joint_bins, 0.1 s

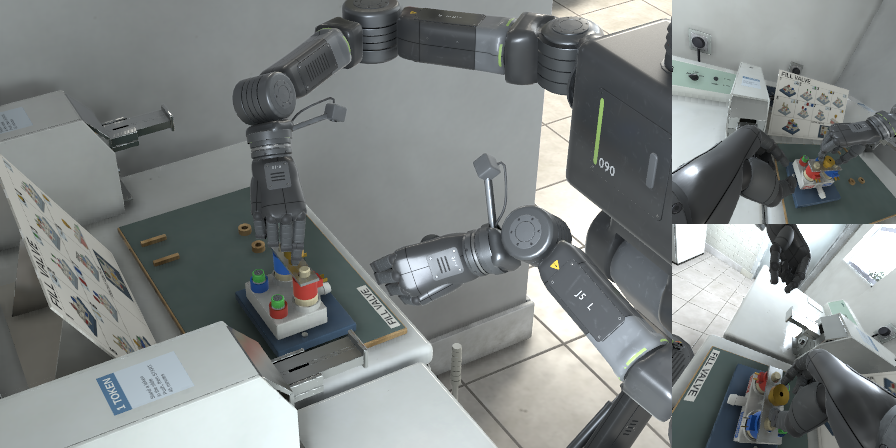R joints 87 55 -83 89 112 -66 -43, 493 -223 142, 0 -1 -100, 29 96 -1, 22, tips 15 21 125, 15 72 125, 7 44 74, -10 40 65, -21 39 58. L joints 68 37 -68 127 36 -60 115, 430 -43 213, 7 -81 -58, -100 -8 0, 6, tips 15 -31 124, 15 -63 126, 6 -43 74, -10 -40 66, -21 -39 59. Torso joints 374. Base. Camera 1008 991 1141, -35 -73 -59, -89 46 -3

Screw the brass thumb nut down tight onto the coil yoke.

127 116 131 109 135 102 91 58 128 128 128 128 128 128 128 128 128 128 128 128 128 128 128 128 128 128 128 128 128 128 18 128 128 128 128 128 128 128 128 128 128 128 128 128 128 128 128 128 128 128
